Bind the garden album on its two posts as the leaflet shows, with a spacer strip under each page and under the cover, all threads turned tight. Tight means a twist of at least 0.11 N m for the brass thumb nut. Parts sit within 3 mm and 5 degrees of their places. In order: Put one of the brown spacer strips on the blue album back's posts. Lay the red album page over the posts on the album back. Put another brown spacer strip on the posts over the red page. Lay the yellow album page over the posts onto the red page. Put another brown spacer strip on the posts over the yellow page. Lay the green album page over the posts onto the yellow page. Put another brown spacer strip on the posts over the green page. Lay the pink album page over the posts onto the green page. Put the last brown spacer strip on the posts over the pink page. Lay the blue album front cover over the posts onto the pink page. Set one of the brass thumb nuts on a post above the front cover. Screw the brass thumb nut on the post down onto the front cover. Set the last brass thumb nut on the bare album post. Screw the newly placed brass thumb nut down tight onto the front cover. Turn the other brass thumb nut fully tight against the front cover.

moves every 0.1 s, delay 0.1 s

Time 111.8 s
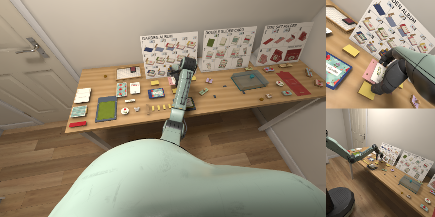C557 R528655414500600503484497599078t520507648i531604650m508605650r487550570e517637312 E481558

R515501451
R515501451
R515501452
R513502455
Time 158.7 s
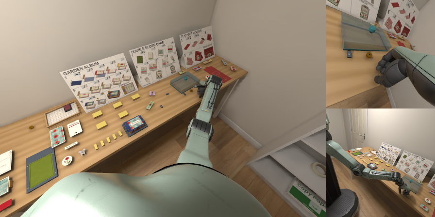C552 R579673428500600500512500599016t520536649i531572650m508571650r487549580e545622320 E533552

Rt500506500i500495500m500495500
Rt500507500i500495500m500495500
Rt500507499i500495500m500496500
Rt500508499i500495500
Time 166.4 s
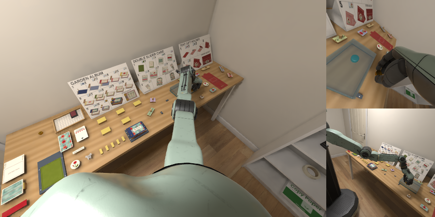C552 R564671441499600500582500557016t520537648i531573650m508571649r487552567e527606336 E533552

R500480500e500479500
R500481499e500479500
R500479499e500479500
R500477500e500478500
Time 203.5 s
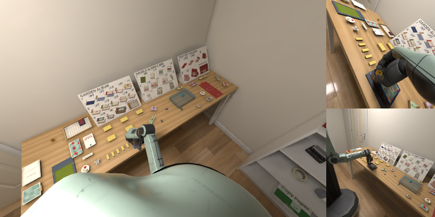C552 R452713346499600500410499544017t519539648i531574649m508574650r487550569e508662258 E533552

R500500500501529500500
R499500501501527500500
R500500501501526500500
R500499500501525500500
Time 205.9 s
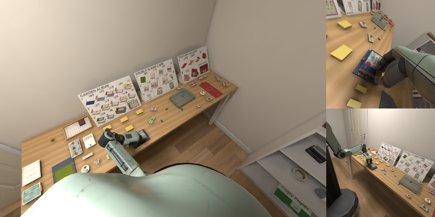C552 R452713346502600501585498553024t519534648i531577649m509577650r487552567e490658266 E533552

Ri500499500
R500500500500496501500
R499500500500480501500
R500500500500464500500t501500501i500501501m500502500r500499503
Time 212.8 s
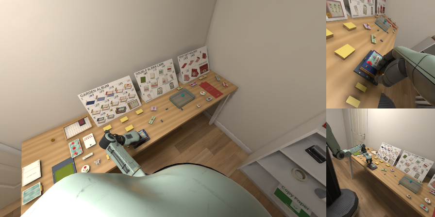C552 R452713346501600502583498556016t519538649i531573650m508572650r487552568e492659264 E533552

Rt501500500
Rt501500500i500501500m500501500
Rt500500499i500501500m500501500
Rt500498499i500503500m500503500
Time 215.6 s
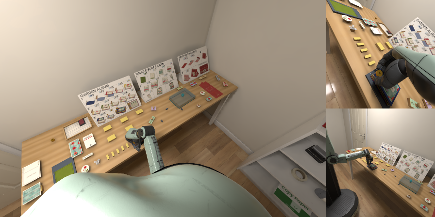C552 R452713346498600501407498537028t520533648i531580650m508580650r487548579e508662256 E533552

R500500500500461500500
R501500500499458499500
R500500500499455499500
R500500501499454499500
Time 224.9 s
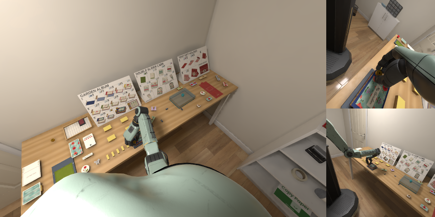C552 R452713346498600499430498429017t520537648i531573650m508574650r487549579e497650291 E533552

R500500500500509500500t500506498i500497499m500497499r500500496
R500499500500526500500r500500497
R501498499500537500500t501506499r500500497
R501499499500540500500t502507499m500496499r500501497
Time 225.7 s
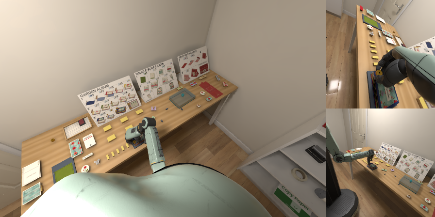C552 R452713346499600499400499509015t519538648i531573649m508574650r487550570e505659268 E533552

R500499500501536500500r500501498
R500500500501533500500
R499500500501530500500
R499500500501528500500
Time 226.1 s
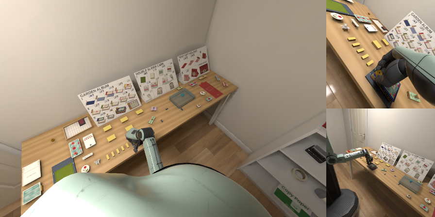C552 R452713346498600501419498559015t519538648i531573650m507573649r487551568e509662253 E533552

R500500500500527500500
R500499500500526500500
R500499500501525500500
R500500500501525500500
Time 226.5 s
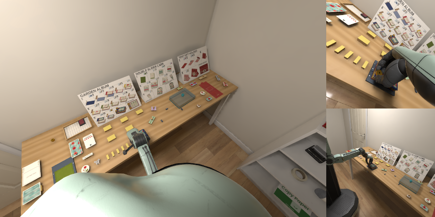C552 R452713346499600501450498586015t519538648i531573650m507572649r487551568e511662246 E533552

R500500500500526500500
R500500500500526500500
R500500500500527500500
R500500500500528500500t502508498i499495499m500497499
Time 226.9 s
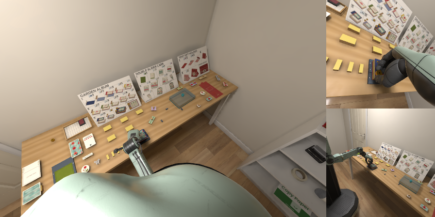C552 R452713346499600502487498599015t519538648i531573650m507572649r487551568e511662246 E533552

R500500501500530499500
R500500501499533499500
R500500501499535500500
R500500501500537500500
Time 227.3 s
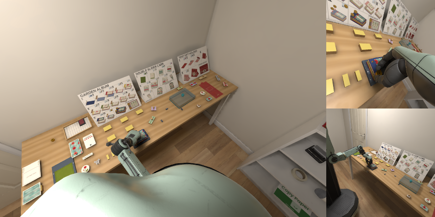C552 R452713346500600502535498594015t520538648i531572650m507572649r487551568e506662252 E533552

R500500500499539500500
R500501501499540499500
R500501501499531499500t501505499i499498499m500499500
R501500500499515499500t500501500i500501500m500501500
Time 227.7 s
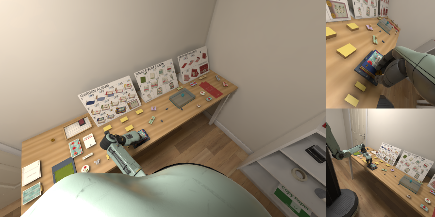C552 R452713346501600502581498559015t519538648i531572650m507572649r487551568e493659263 E533552

Rt500499500
R501500500i500501500
Rt501499500i500501500m500501500
Ri500502500m500502500
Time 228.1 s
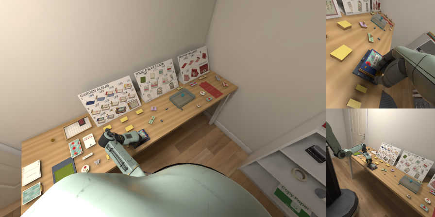C552 R452713346502600501585498553019t519535649i531573650m507573649r487551568e489658267 E533552

Rt501496500i500504500m500505500
hold
Ri500503500m500504500r500499501
Rt499500500i500503500r500498506
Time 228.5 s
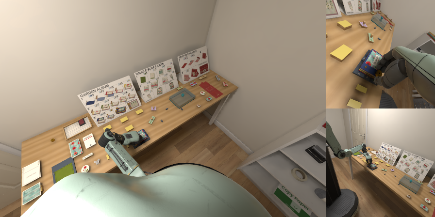C552 R452713346502600501585498553026t520532649i531577650m507577649r487551568e489658266 E533552

R500500500500490501500
R500500500500472501500t500501500m501501500r500499507
R501499499500461500500r500499506
R501499499500459500500r500499505
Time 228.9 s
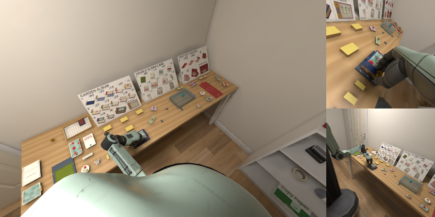C552 R452713346501600501567499574028t519532649i531579650m508579649r487549575e494659262 E533552

R501499499501460500500r500500503
R500500500501464501500
R500501500500467501500r500500501
R500500500501469501500
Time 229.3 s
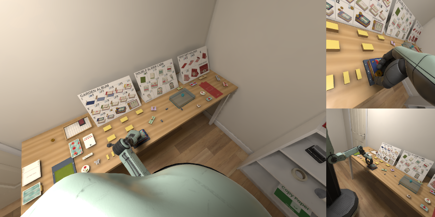C552 R452713346501600501515499599028t520532649i531580650m508580649r487548579e506662251 E533552

R500499500501472501500
R501500499500473500500
R500500500500474500500
R500500500500475501500
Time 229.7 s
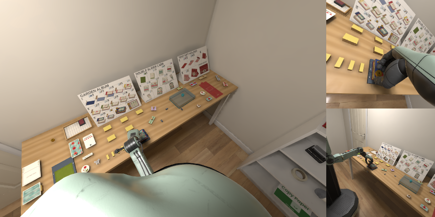C552 R452713346500600501471499596028t520532649i531580650m508580649r487548580e511662246 E533552

R501500500500474501500
R501500500500474501500
R500500500500474500500
R500500500500473500500
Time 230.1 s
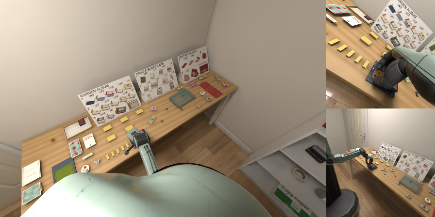C552 R452713346499600501436498577028t520532649i531580650m508580649r487548580e511662247 E533552

R500500501500472500500
R500500501500470500500
R500500500500468500500
R501500500499465500500
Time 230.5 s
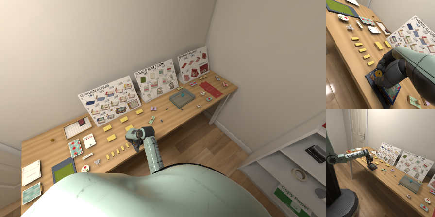C552 R452713346498600501409498541028t520532649i531580650m508580649r487548580e509662254 E533552

R501500501499462500500
R500500501500459499500
R500500500500456499500
R500500500499455499500
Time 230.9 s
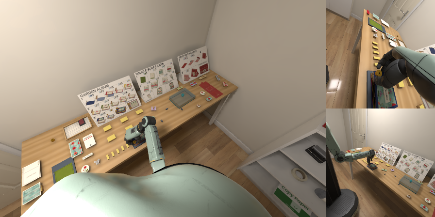C552 R452713346498600501402498482028t520532649i531580650m508580649r487548580e505659271 E533552

R500501500499455499500
R500500500499462499500
R500500500499479499500t499500500
hold
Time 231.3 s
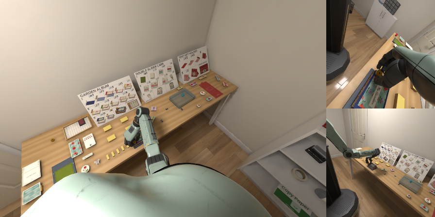C552 R452713346498600499429498430028t520533649i531580650m508580649r487548580e498651289 E533552

hold
hold
hold
Rt500501500i500499500
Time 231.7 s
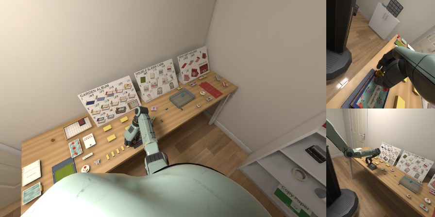C552 R452713346499600499430498428028t519533649i531580650m508580649r487548580e497650291 E533552

Rt500505500i500496500m500496500
hold
Rt500505500i500495500m500496500
Rt500505500i500495500m500496500
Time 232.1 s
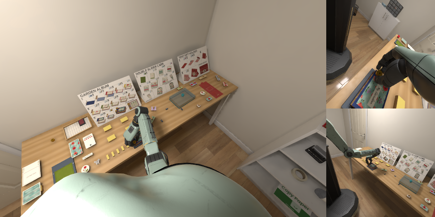C552 R452713346499600499430498428021t519536649i531576650m508576649r487548580e497650291 E533552

R499501500t500502499i499500500m499500500
Rt500505498i499500499m500498499r500500499
Rt501509497i499498499m500497498r500500496
R500500500500501500500
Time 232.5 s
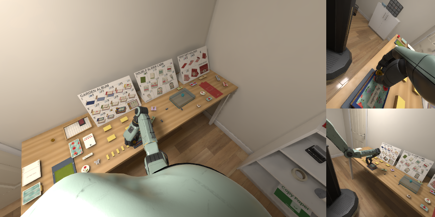C552 R452713346499600499430498428018t520538648i530574649m508575649r487548579e497650291 E533552

R500500500500514500500t501509498i500497499m500496499r500500496
R500499499500531500500t500505499i500498499m500497499r500500497
R500499499500539501500t500505499r500500497
R500499499500540501500t501507499r500500497
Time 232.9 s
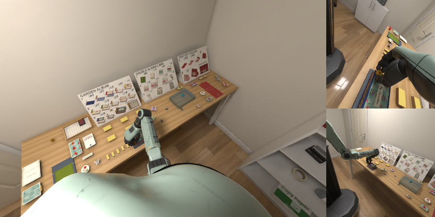C552 R452713346499600499412499453017t519538648i531574649m509575649r487548574e500653285 E533552

R500499499500541500500t501508498i499497500m499496499r500501497
R500500500501540500500r500501497
R500500500501539500500t502509497i499496499m500494498r500501497
R500500499501538500500t502509498i499495499r500501498
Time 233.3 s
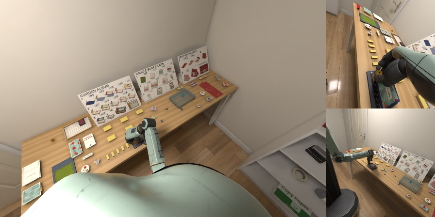C552 R452713346499600500401499514016t519539648i531574650m508574649r487549570e506660267 E533552

R499500500501535501500r500501498
R500500500501532501500
R500499500501529500500m499496499r499502499
R499500500501528500500
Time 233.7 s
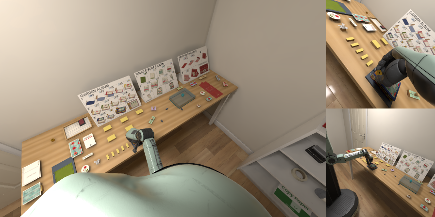C552 R452713346498600501421498562015t519539649i531573650m508574649r487550568e509662252 E533552

R500500500501527500500
R500500500500526500500
R500500501500525500500
R500500501500525500500
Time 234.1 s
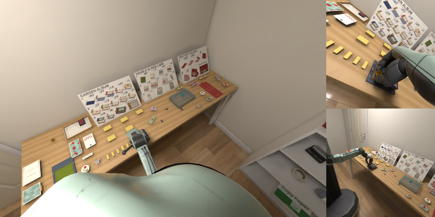C552 R452713346499600501453498588015t519539649i530573650m507573649r486552567e511662246 E533552

R500500500500525500500
R500500501500526499500
R500500501500527499500
R500500501500529500500
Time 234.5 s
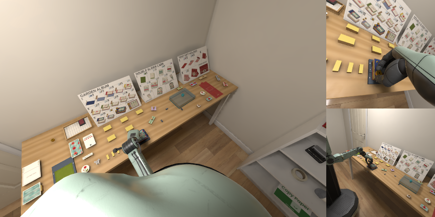C552 R452713346500600502490498600015t518539649i530573650m507573649r486552567e511662246 E533552

R500500501500531500500
R500501500500534500500
R501501501499536499500
R501500501499538499500
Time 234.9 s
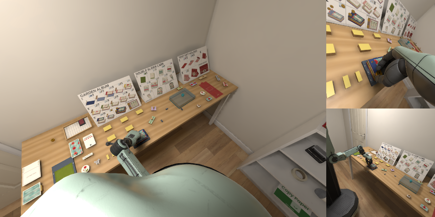C552 R451713346500600503539498592015t517539649i530573650m507573649r486552567e505662252 E533552

R501501500499540499500
R501502500499540500500t504509498i499497499m500498499
R501501501499527500500t502504499i500499499m500499499
R501500500498510499500t501500500i500501500m500501500
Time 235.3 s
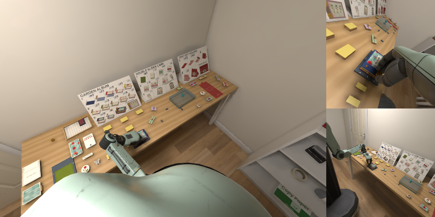C552 R451713346501600503582498557015t517538649i530572650m507573649r486552567e492659264 E533552

Rt501499500
Ri500501500
R501501500t500499500i500501500m500501500
Rt500498500i500502500m500503500
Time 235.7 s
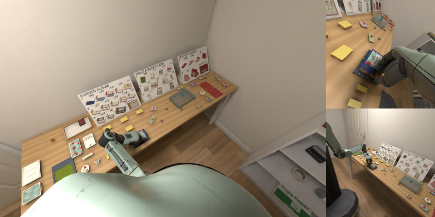C552 R451713346502600501585498553019t517536649i531574650m507574649r486552567e489658267 E533552

Rt501495499i500506500m500505500r500499502
Ri500505500r501497507
Rt502498500r501497508
R500500500500499500500m501501500r500498508
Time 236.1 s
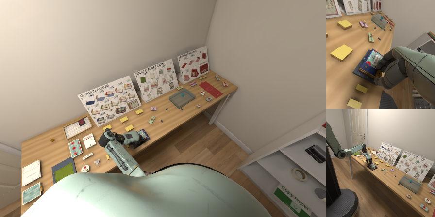C552 R452713346502600501585498553028t518532648i531579650m508578649r486550572e489658266 E533552

R500499500500485500500r500499505
R500499500500468500500r500500504
R501499499500460500500
R502499498501459501500t500501500
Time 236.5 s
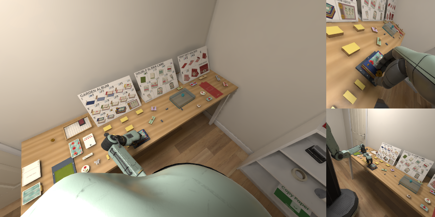C552 R452713346502600501564498577028t519532649i531580650m508579649r487548579e495660261 E533552

R501500499501461501500
R500500500500465501500
R500500500500468501500
R500500500501470500500
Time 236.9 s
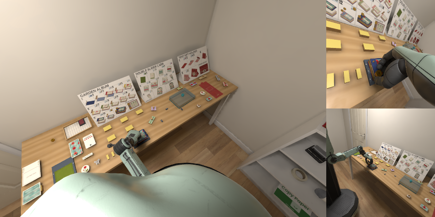C552 R452713346500600501512499599027t519533649i531580650m508579649r487549580e507662251 E533552

R500500500501472500500
R501500500501473501500
R501500500500474501500
R500500500500475501500
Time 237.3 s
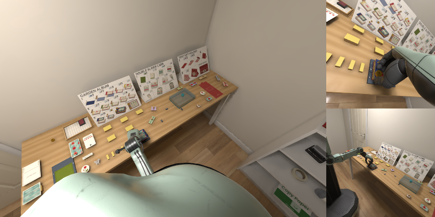C552 R452713346500600502469498595027t519533649i531580650m508579649r487549580e511662246 E533552

R500500500500475501500
R501500500500474500500
R501500500500473500500
R500500500500473500500
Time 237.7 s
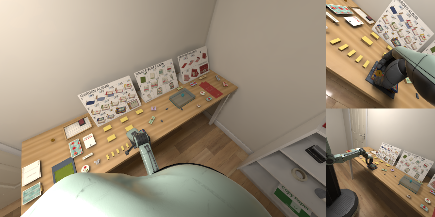C552 R452713346499600502434498575027t519533649i531580650m508579649r487549580e511662247 E533552

R500500501500472500500
R500500501500470500500
R500500500499467500500
R500500500499464500500
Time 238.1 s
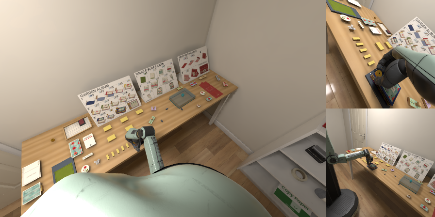C552 R452713346498600501408498538027t519533649i531580650m508579649r487549580e508662255 E533552

R501500501500461500500
R501500501500458499500
R500500500499455499500
R500500500499455499500
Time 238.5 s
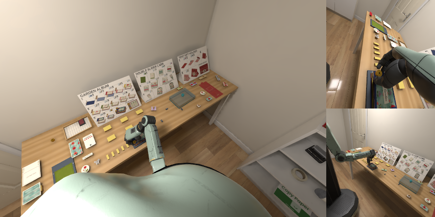C552 R452713346498600501403498477027t519533649i531580650m508579649r487549580e504658272 E533552

R500501500499455499500
R499500500499466499500t500504500i500497500m500497500
R500500500499485499500t500504500i500495500m500496500
Rt500505500
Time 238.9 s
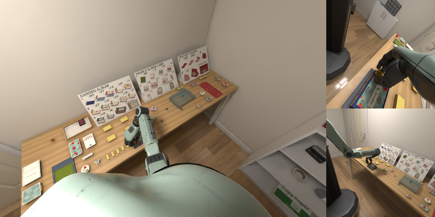C552 R452713346498600499430498429024t519535649i531578650m508578649r487549580e497651290 E533552

Rt500504500i500495500m500496500
Rt500501500i499500500m500501500
Rt501504499i500499500m500499500r500500499
Rt501508498i500498499m499497499r500500496
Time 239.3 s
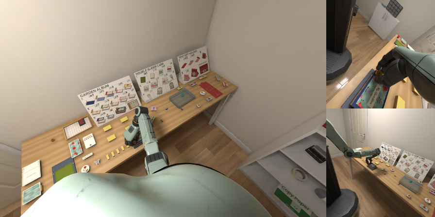C552 R452713346498600499430498428019t519537649i530574650m509576650r487549580e497650291 E533552

Ri500497499
R500500500500511500500t501505499m500498499r500500496
R500499500500528500500t500506498i499497499m500497499r500500497
R500499499500538500500i499496499m500497499r500500497
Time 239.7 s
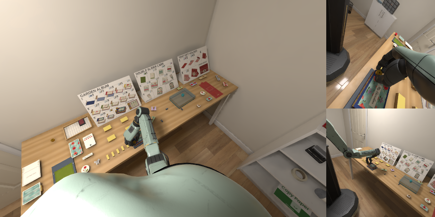C552 R452713346499600499421498438016t519539648i531574650m508574649r487549575e498651290 E533552

R500499499501540500500t502506498r500501497
R500499500501540500500r500501497
R500500500500540501500t505506499r500501497
R500500499500540501500t505507499m500496499r500501497
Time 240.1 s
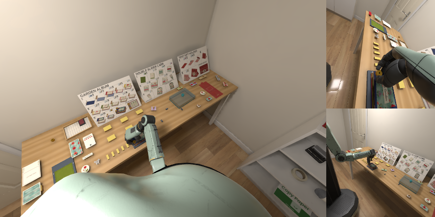C552 R452713346499600499400499495017t517538648i531574650m508575650r487550571e504658273 E533552

R500500499501538500500t504509498i499496499r500501497
R500500500501535500500t502509498i499495499m500496499r500501498
R500500500501533500500t502507498i499496499r500501499
R499500501501530500500t503505499i499497499m500497499
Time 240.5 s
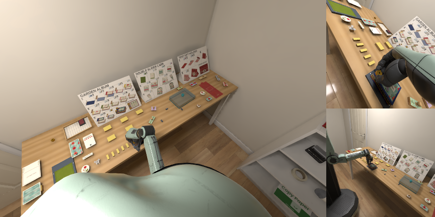C551 R452713346498600500413498550015t518539648i531573650m508574650r487551568e508662256 E533552

R500501501501528500500
R500500501500527500500
R500500500500526500500m500499499
R499501499500525500500t504508498i499495499m500499499
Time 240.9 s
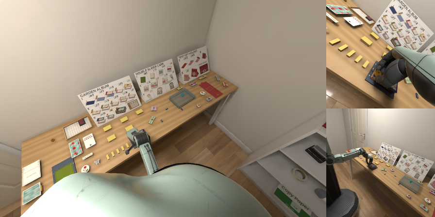C552 R452712346499600501442498582016t518538648i530574650m508572649r487551568e511662247 E533552

R499501499500525500500t504509498
R499501499500526500500t506510497i499494498m500499499
R499502500500526500500t506509498i499495498m500498499
R499502501500519499500t502504499i500498499m500499500
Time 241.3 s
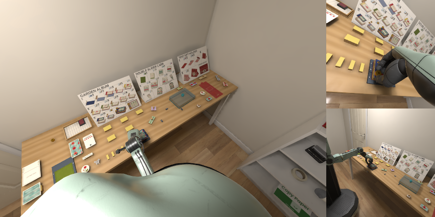C551 R452713346499600502478498597015t519539648i531573650m508572648r487551568e512662245 E533552

R500502501500509499500t498500500i500501500m500499500
Rt498499500i500502501m500501500
Ri500502501
Rt500499500i500502500m500502500
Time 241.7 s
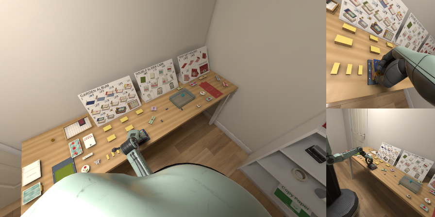C552 R452713346500600503490497600018t517536648i531575650m508573648r487551568e511662247 E533552

Rt500499500i500502500m500502500
Rt500496500i500504500m500504500
hold
Rt501498500i500503500r500499502
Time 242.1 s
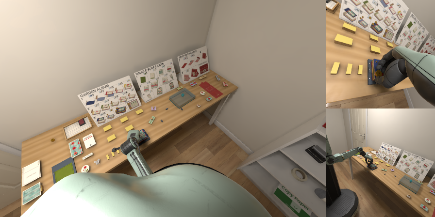C552 R452713346500600502490498600024t516534648i531578650m508576648r487551568e511662247 E533552

Rt502500500m500502501r500498506
Rt502500500m500502501r500499506
Rt502500500r500499507
Rr500499506
